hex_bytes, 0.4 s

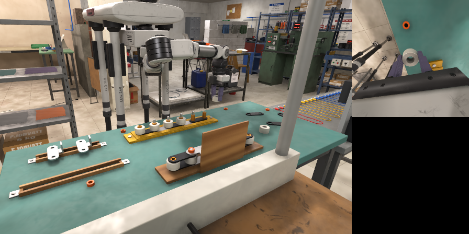R 213 321 1049, 0 100 0, 51 0 -86, 38. Base. Camera 399, 1 38 92, 100 -2 0

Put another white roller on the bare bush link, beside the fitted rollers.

45296E70E800800800FDD800800800
